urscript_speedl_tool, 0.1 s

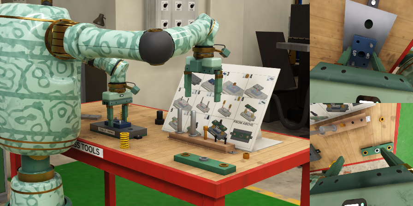R 149 245 1485, -1 100 0, 69 1 -73, 110. L -141 398 1783, 0 100 0, -73 0 -69, 56. Base. Camera 439, 0 18 98, 100 0 0

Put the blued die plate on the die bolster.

speedl(in_tool([0.000, 0.000, 0.000, 0.00, 0.00, 0.00]), a=5) # right
rq_move(93) # right
speedl(in_tool([0.000, 0.000, 0.000, 0.00, 0.00, 0.00]), a=5) # left
rq_move(89) # left
set_base([0.000, 0.000, 0.00])
